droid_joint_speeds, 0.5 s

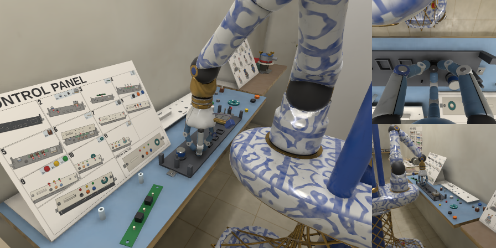R joints -91 33 -71 142 53 40 -83, 310 130 28, 0 0 -100, 50 86 0, 18, tips 0 -18 147, 15 8 147, -15 8 147. Torso joints 527. Base. Camera 56 663 433, 43 -76 -48, -86 -51 3

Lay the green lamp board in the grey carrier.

[0.00, 0.00, 0.00, 0.00, 0.00, 0.00, 0.00, 0.80, 0.000, -0.011, 0.001, 0.009, 0.004, 0.000, -0.011, 0.006, 0.000, 0.000, 0.000, 0.000, 0.000]
